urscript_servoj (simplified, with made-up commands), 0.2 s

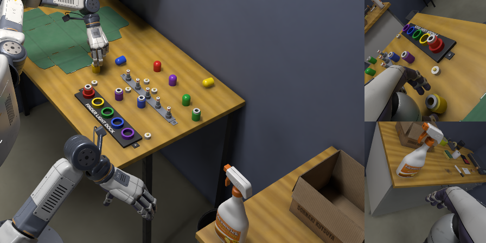R joints 81 52 -49 107 -115 99 -137, 565 -268 306, 0 0 -100, 100 0 0, 96, tips 15 -12 123, 21 106 124, 4 106 125, -13 107 122, -28 104 102. L joints 67 111 -96 78 143 -75 -110, 237 642 59, 0 0 -100, -50 87 0, 44, tips 15 -18 125, 24 -77 126, 6 -76 126, -10 -40 66, -21 -39 59. Torso joints 642. Base. Camera 747 -1085 1393, -5 73 -69, 99 12 5
right: servoj([1.4135, 0.9151, -0.8550, 1.8669, -2.0010, 1.7236, -2.3947])
right: rq_move(0)
right: set_thumb([0.015, -0.012, 0.123])
right: set_index([0.021, 0.106, 0.124])
right: set_middle([0.004, 0.106, 0.125])
right: set_ring([-0.013, 0.107, 0.122])
right: set_little([-0.028, 0.104, 0.102])
left: servoj([1.1758, 1.9402, -1.6703, 1.3631, 2.4909, -1.3026, -1.9225])
left: rq_move(139)
left: set_thumb([0.015, -0.018, 0.125])
left: set_index([0.024, -0.077, 0.126])
left: set_middle([0.006, -0.076, 0.126])
left: set_ring([-0.010, -0.040, 0.066])
left: set_little([-0.021, -0.039, 0.059])
set_torso([0.642])
set_base([0.000, 0.000, 0.0000])

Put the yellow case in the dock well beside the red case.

left: servoj([1.1817, 1.9180, -1.7233, 1.3537, 2.5101, -1.2647, -1.9521])
left: rq_move(167)
left: set_thumb([0.015, -0.023, 0.124])
left: set_index([0.024, -0.071, 0.126])
left: set_middle([0.006, -0.070, 0.126])
set_base([0.000, 0.000, -0.0002])
